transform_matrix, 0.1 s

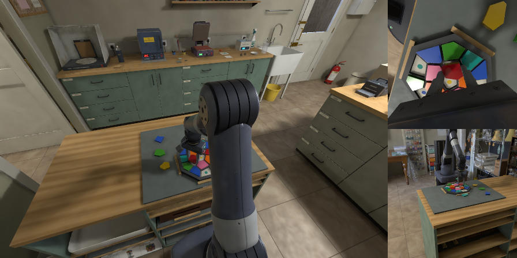R 476 -7 914, -1 0 -100, 70 72 0, 44. Base. Camera 21 129 1532, 72 -22 -66, -29 -96 0
matrix: -0.718 0.696 -0.005 0.476 0.696 0.718 0.004 -0.007 0.007 -0.001 -1.000 0.914; gripper: 0.044
base: 0.000 0.000 0.000

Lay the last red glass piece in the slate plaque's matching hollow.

matrix: -0.718 0.696 -0.006 0.476 0.696 0.718 0.004 -0.008 0.007 -0.002 -1.000 0.912; gripper: 0.040
